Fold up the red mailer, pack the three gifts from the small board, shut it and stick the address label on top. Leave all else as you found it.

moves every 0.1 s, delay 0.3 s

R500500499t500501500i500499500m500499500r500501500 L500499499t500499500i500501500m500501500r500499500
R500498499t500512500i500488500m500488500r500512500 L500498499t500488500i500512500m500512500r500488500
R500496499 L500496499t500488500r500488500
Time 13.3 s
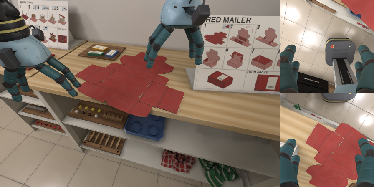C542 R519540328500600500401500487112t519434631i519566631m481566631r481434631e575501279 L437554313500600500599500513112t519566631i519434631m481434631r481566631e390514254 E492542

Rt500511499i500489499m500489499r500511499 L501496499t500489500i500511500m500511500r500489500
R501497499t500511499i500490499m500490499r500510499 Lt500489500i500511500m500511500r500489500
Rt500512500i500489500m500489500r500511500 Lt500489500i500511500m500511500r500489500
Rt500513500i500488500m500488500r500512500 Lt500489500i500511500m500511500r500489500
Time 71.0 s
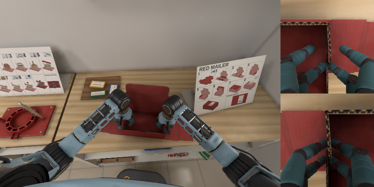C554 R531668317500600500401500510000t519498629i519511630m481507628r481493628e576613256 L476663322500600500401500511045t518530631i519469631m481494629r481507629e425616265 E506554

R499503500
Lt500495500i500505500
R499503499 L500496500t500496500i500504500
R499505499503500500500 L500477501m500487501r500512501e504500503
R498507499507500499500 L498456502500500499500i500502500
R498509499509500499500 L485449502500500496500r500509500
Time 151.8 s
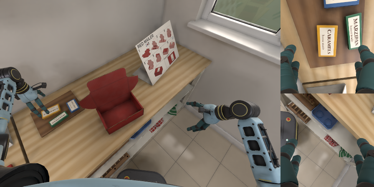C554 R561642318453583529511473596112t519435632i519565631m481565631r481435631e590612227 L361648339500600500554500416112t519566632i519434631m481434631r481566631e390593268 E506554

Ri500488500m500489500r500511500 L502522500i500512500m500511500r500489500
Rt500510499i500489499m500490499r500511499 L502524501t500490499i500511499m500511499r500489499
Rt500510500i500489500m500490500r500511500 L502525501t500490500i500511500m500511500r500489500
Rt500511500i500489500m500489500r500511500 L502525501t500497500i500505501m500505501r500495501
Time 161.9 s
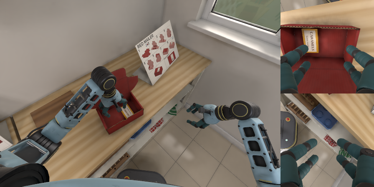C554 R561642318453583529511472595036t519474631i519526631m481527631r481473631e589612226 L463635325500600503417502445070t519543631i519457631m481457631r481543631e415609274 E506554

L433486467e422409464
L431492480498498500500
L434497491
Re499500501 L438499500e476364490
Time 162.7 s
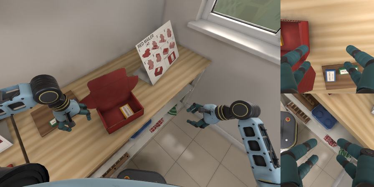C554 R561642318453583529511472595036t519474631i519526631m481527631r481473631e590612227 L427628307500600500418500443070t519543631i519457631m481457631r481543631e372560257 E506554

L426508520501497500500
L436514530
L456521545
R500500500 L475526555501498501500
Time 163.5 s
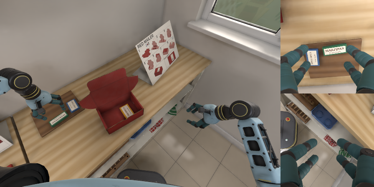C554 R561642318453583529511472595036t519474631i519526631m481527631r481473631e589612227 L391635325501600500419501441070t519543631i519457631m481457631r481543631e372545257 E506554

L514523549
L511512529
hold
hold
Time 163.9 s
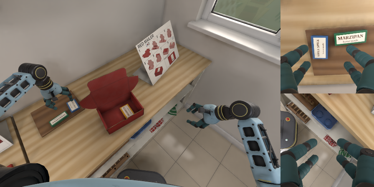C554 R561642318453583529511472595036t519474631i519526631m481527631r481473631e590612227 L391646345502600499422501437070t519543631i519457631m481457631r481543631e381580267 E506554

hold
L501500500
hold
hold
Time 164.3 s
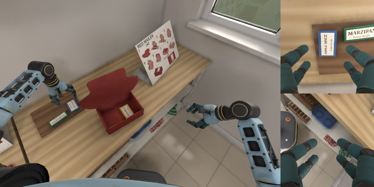C554 R561642318453583530511472595036t519474631i519526631m481527631r481473631e589612226 L392648349500600500422500438070t519543631i519457631m481457631r481543631e386585273 E506554

L498512502t500499500i500501500m500501500r500499500
L496524503t500494500i500508500m500508500r500492500
L494535505t500499500i500501500m500501500r500499500
L493538506t500493500i500510500m500510500r500490500
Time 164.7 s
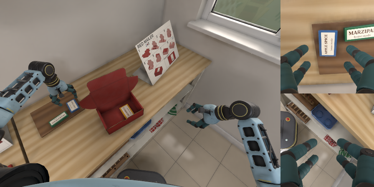C554 R561642318453583529511472595036t519474631i519526631m481527631r481473631e589612226 L392648350500600500422500438070t519543631i519457631m481457631r481543631e386585273 E506554

L495534505t500501500i500499500m500498500r500501500
L497529502r500502500
L499525500
L500522499
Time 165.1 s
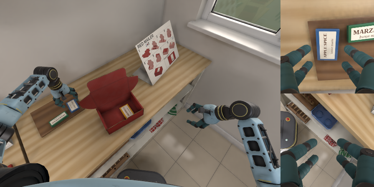C554 R561642318453583529511472595036t519474631i519526631m481527631r481473631e589612226 L390658352500600500422500437058t519538631i519463631m481464631r481536631e390588276 E506554

L500516499
hold
hold
hold
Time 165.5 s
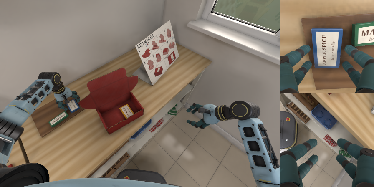C554 R561642318453583529511472595036t519474631i519526631m481527631r481473631e589612226 L390666352500600500422500438064t519540631i519460631m481460631r481540631e394591278 E506554

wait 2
Lt500495500i500505500m500505500r500495500
hold
Lt500495500i500505500m500505500r500495500
Lt500495500i500505500m500505500r500495500
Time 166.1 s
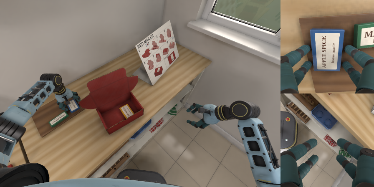C554 R561642318453583529511472595036t519474631i519526631m481527631r481473631e589612226 L390668352500600500422500437064t519540631i519460631m481460631r481540631e394591279 E506554

Lt500495500i500505500m500505500r500495500
Lt500495500i500508499m500508499r500492499
Lt500485497i500525494m500525494r500476494
Lt500475493i500539486m500539486r500462486
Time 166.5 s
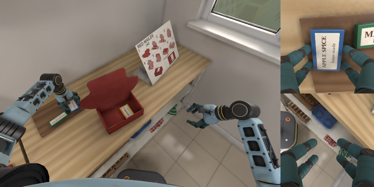C554 R561642318453583529511472595036t519474631i519526631m481527631r481473631e589612226 L390668352500600500422500437053t519534631i519465631m481465631r481534631e394591279 E506554

Lt500476492m500538486
Lt500480494i500532489m500532489r500468489
Lt500484496i500528492m500528492r500473492
Lt500486497i500524494m500524494r500477494
Lt500488498i500522495m500522495r500479495
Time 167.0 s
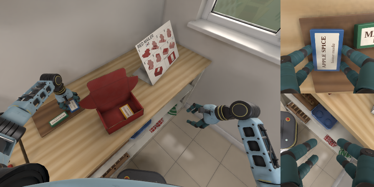C554 R561642318453583529511472595036t519474631i519526631m481527631r481473631e589612226 L390668352500600500422500437047t519531630i519467631m481468631r481531631e394591278 E506554

Li500520495m500520495r500480495
Lt500489498i500519496r500481496
L501494499m500519496r500482496
L501484499
L501467499
L500448499
L503434495
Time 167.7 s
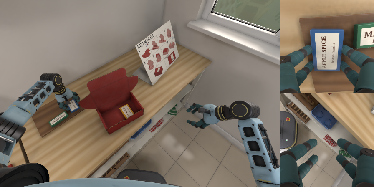C554 R561642318453583529511472595036t519474631i519526631m481527631r481473631e589612226 L390667352500600500422500437049t519532630i519467631m481467631r481532631e394591278 E506554

L506428490r500481496
L511427483
L516429475499501499500
L520431469499502499500
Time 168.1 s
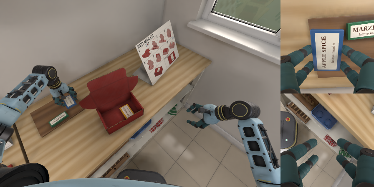C554 R561642318453583529511472595036t519474631i519526631m481527631r481473631e589612226 L390652352499600501422500437049t519532630i519467631m481467631r481532631e390588276 E506554

L523433465
L525435463
L526435462499502499500
L530439461e484464484
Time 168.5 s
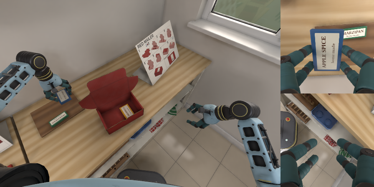C554 R561642318453583529511472595036t519474631i519526631m481527631r481473631e589612226 L395631345500600501421500438049t519532630i519467631m481467631r481532631e382580270 E506554

L536444460499502499500e488466488
L544455458498502500500e492474492
L553468457498502500500e497489498
L559481457498502499500e501500504
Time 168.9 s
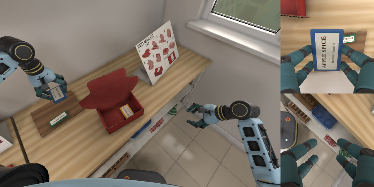C554 R561642318453583529511472595036t519474631i519526631m481527631r481473631e589612227 L403611334500600502420501439049t519532630i519467631m481467631r481532631e375569264 E506554

L564490458499502499500e505509512
L566496460e509514520
L567500462499502499500e513517528
L566510470e519521535
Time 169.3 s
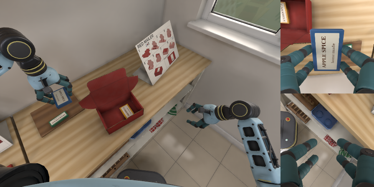C554 R561642318453583529511472595036t519474631i519526631m481527631r481473631e589612227 L418602322499600501419500441049t519532630i519467631m481467631r481532631e373563262 E506554

L563525483499503499500e524523539
L554540500e527528536
L544551515500503499500
L534558526
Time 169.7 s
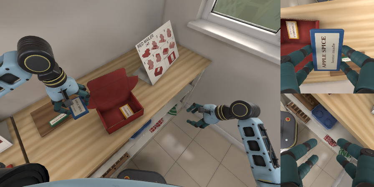C554 R561642318453583529511472595036t519474631i519526631m481527631r481473631e589612227 L438603311499600500418499442049t519532630i519467631m481467631r481532631e377568269 E506554

L528562531501502499500
L525564533501502499500
L524564534
L522566531
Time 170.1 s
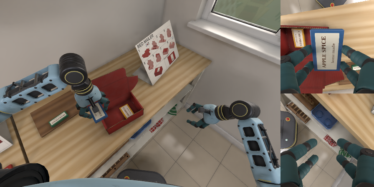C554 R561642318453583529511472595036t519474631i519526631m481527631r481473631e589612226 L451618315499600499417499444049t519532630i519467631m481467631r481532631e385577279 E506554

L518569525501502500500
L512572517
L506575509
L502569503
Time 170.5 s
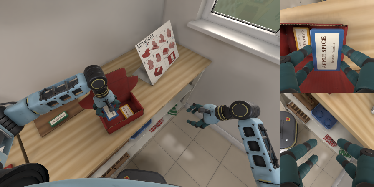C554 R561642318453583529511472595036t519474631i519526631m481527631r481473631e589612226 L459638326500600499416499445049t519532630i519467631m481467631r481532631e394586284 E506554

L500557500
L500542499
L500529499
L500519499
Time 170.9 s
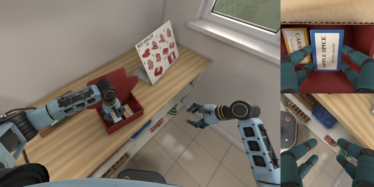C554 R561642318453583529511472595036t519474631i519526631m481527631r481473631e589612226 L461660329499600498415499447049t519532630i519467631m481467631r481532631e401593284 E506554

hold
hold
hold
hold
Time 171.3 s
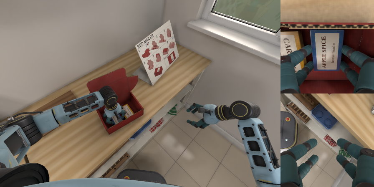C554 R561642318453583529511472595036t519474631i519526631m481527631r481473631e589612226 L461669329499600499415499447049t519532630i519467631m481467631r481532631e403597282 E506554

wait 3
L499501499
Li500520496m500520496r500480495
hold
hold
Lt500494499i500510498m500510498r500490498
Lt500501500i500501500m500501500r500501500
Lt500502500i500498500m500498500r500502500
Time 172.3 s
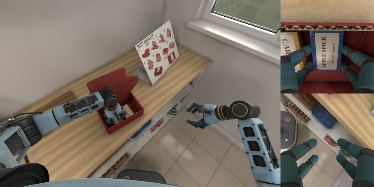C554 R561642318453583529511472595036t519474631i519526631m481527631r481473631e589612227 L461670329500600500415500447049t519532630i519467631m481467631r481532631e403597282 E506554

Lt500503500i500496500m500496500r500504500
Lt500507500i500492500m500491500r500508500
Lt500508500i500491500m500491500r500508500
Lt500505500i500491500m500491500r500508500
Li500493500m500492500
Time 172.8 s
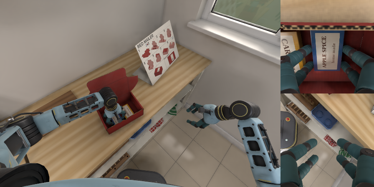C554 R561642318453583529511472595036t519474631i519526631m481527631r481473631e589612227 L461670329500600500415500447055t519536630i519464631m481465631r481536631e403597282 E506554

L500488499i500495500r500502500
L500466499r500499500
L500444500i500501500m500498500r500498500
L499431499500499500500i500504500m500502500
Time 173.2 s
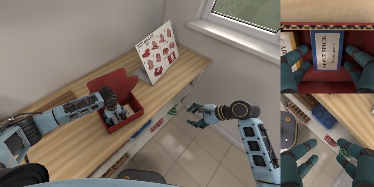C554 R561642318453583529511472595036t519474631i519526631m481527631r481473631e589612227 L461670329500600500415500447069t519542631i519456631m481457631r481544631e403597282 E506554

L493433495500496500500m500504500
L482445487500489500500r500499500
L472461480500482500500m500503500
L464475475499477500500
